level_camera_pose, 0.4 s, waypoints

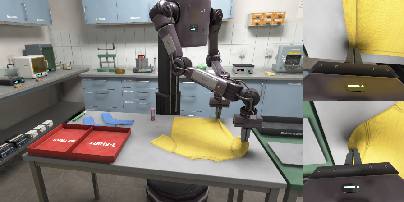R 423 458 773, 1 100 0, -98 1 18, 4. L 407 481 1092, 0 100 0, -98 0 18, 4. Base. Camera 509, -1 32 95, 100 2 0
R606615443501600500402501518004 L602620523500600500402500518004 B500500500

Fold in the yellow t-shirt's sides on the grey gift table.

R600609445500600500402500517005 L600618523508600498402509518004
